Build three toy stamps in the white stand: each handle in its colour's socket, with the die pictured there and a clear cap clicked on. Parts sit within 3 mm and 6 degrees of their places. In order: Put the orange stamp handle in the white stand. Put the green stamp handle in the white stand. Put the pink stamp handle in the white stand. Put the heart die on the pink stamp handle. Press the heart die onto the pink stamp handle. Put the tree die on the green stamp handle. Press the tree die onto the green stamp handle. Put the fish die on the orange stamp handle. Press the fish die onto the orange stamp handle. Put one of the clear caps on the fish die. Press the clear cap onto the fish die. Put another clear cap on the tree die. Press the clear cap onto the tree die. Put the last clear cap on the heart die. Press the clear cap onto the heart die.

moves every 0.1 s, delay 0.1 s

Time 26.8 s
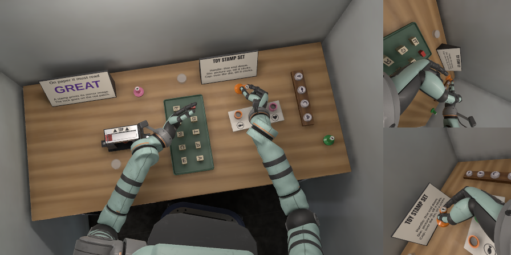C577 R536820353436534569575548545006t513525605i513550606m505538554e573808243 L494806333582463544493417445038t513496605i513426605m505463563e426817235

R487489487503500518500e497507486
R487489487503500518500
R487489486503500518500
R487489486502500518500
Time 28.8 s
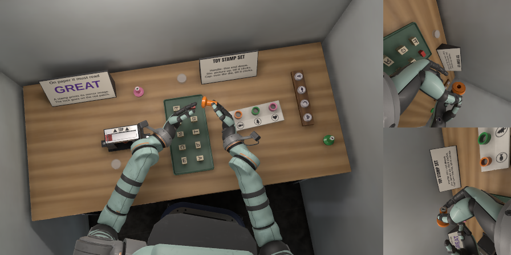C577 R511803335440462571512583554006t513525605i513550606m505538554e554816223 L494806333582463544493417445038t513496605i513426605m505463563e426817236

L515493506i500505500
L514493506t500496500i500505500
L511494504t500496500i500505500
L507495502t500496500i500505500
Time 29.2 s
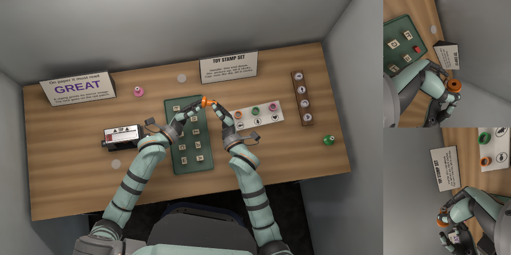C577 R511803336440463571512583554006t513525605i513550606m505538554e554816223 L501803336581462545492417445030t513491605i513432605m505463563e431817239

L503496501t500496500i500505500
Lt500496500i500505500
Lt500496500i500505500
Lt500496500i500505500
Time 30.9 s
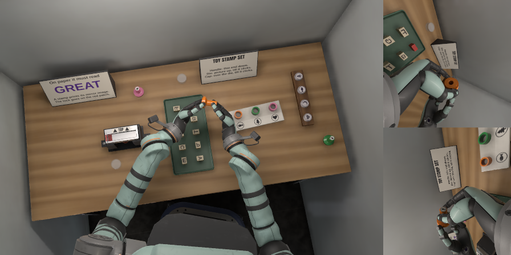C577 R511803335440462570512583554008t513523605i513551606m505538554e554816223 L502803337581463545493417445018t513483604i513441605m505463555e432817240

Rt500498500i499503500
Rt500495500i499507500m500500501 Lt501486497m500499499
Rt500491499i500511499m500498503
R502499498t500488499i500514499m500500503
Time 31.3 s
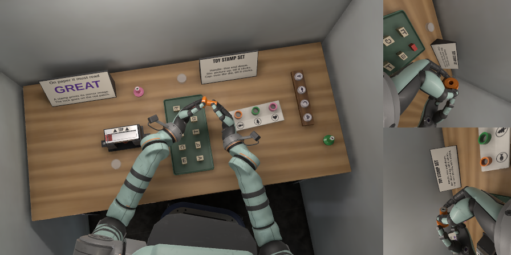C577 R511803335440463571512583554014t512520605i512556606m505538554e554816223 L502802337581463545493417445019t513483604i513441605m505463553e432817240

R508503491t500492500m500498504
R516507483500500499500m500500505 L500499498
R528510478498501495500m500500505e524504479 L499502496501501503500
R538511478495502490500e527502478 L498505495502502506500e486498502
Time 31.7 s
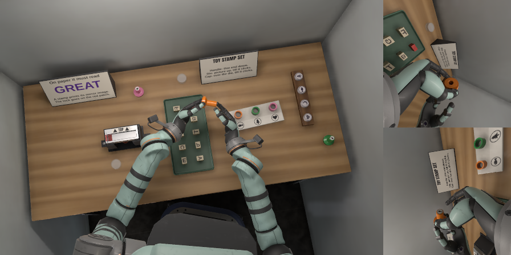C577 R516805331439464571514583554029t512510605i512568605m505536560e560818217 L501803337581463545493417444019t513483604i513441605m505462553e431817240

R540509483493503487500e523500483 L502506497504502511500e485496508
R538507489492505485500m500500501e518499490 L509506500506503515500e494497512
R536506492492505484500 L512507501506504516500e501498512
R536505492492504484500 L512506501506504517500e504498511
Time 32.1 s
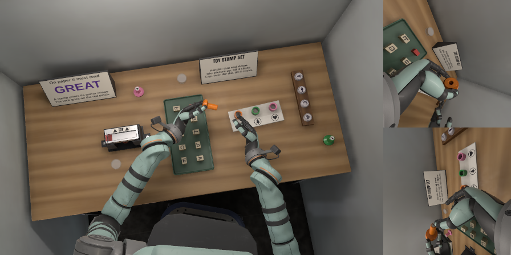C577 R533810324438485577533584543030t512510605i512568605m505537562e569818211 L504807336589475539505421439019t513483604i513441605m505462553e428816244

R535504492492504484500 L512505500506503517500e505498511
R534504492492505484500 L513504500507503517500e506498511
R533504492492505484500e503500498 L512505501507504517500e507498511
R532504493492505484500e494501498 L512504501506504517500e507497512
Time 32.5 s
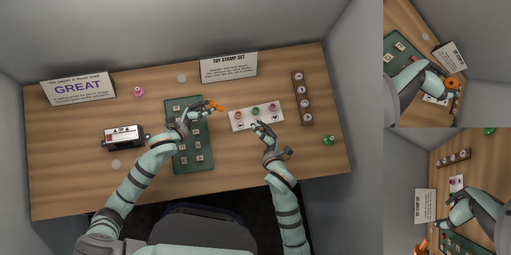C577 R548814321443510581556578530030t512510605i512568605m505537562e574817210 L510810336594495533521431430019t513483604i513441605m505462553e431815249

R532505493492505484500e496501500 L512504501506503518500
R531505493492505484500 L512504501506503518500
R532505493492505484500 L512505500506504517500e504496515
R531504493492504484500e502499503 L512504500506504517500e498492520
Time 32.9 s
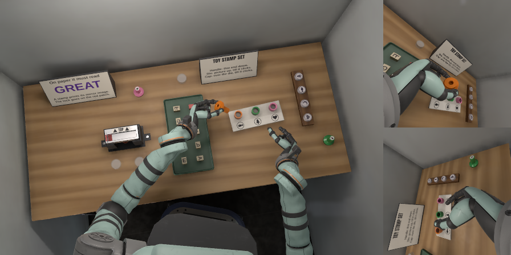C577 R563818318454533582575565516030t512510605i512568605m505537562e575817210 L515814337594518528533446423019t513483604i513441605m505462553e434813254

R531504493492504483500e496500503 L512504501506504517500e501492519
R531505493492505483500e497500503 L512505500506504517500e507494515
R531506493492505484500e504499503 L512505500507504517500e510495512
R532505493492505484500e509498503 L513505500506503517500e511494513
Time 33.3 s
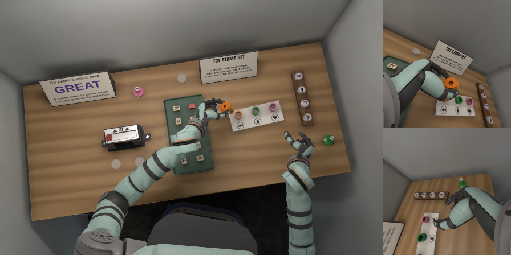C577 R578821314470553579589546504030t512510605i512568605m505537562e575816211 L520817337588539526540464416019t513483604i513441605m505462553e436811261

R533505493492505484500e511497503 L514504500506503517500e508490519
R533506493492505484500e512497502 L514505500506504517500e507489520
R533507493492505484500e513496502 L513506500506504517500e511491516
R533507493492504484500e514496502 L513506500506504517500
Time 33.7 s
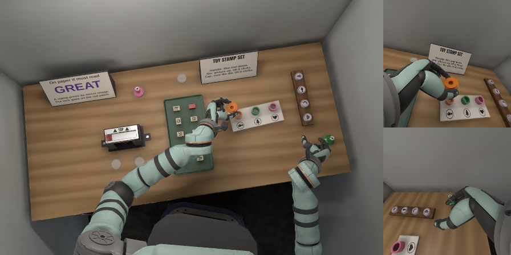C577 R593825311490567573597523493030t512510605i512568605m505537562e581815211 L526821337577558526543483411019t513483604i513441605m505462553e441807268

R533508494492504484500e515495502 L513507500506504516500
R531511496493504486500e514494503 L513510500506503515500
R521515500495503491500e510495504 L509515500504502510500
R509517503498502495500e506497505 L504518499502501505500
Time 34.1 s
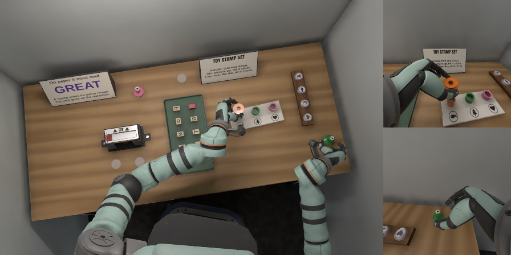C577 R608830309509576565599500486030t512510605i512568605m505537562e587813212 L532826338563572529540501408019t513483604i513441605m505462553e447804272

R502511503e502499503 L500511499
hold
hold
hold
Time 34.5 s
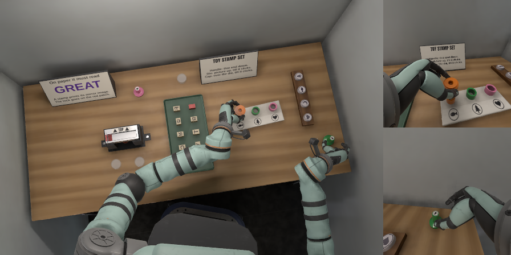C577 R610834310512576564599497485030t512510605i512568605m505537562e587812212 L532831338561573529540503408019t513483604i513441605m505462553e447804271

L499499499
hold
R498498500
hold
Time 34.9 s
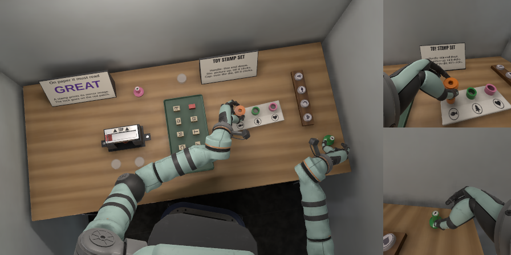C577 R609834310512576564599497485030t512510605i512568605m505537562e587812212 L532831338561573529540503408019t513483604i513441605m505462553e447804271

hold
hold
L499499499499500499500
L499501500498500498500
L499505500
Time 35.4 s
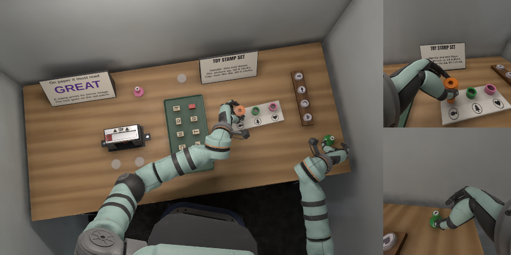C577 R609834310512576564599497485030t512510605i512568605m505537562e587813212 L532831338562573528540501408019t513483604i513441605m505462553e447804271

L499507499
L499509499
L499509499
L499508499
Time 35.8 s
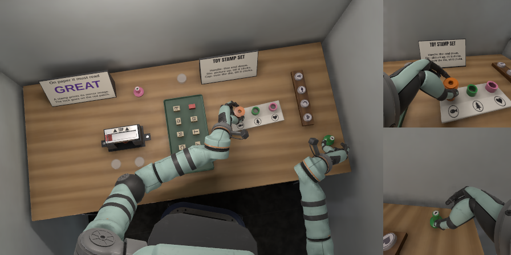C577 R609834310512576564599497485030t512510605i512568605m505537562e587813212 L532835338563573528540501408019t513483604i513441605m505462553e447805271

L499507499t502486497i501515496
L499504499
hold
hold
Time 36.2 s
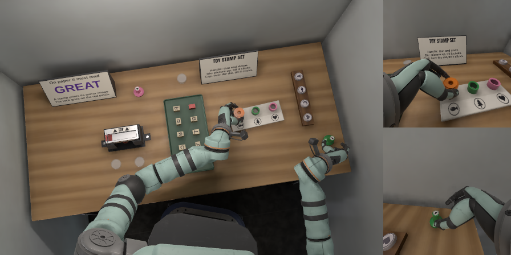C577 R609834310512576564599497485030t512510605i512568605m505537562e587812212 L532838338563573528540501408019t514483604i512441605m505462553e448805270

hold
hold
R499503503t500505500i500495500 Lt501493499i501508499
R500508507 L499498499t499500500i500501500
R500509508i500495500 Lt500501500i500499500
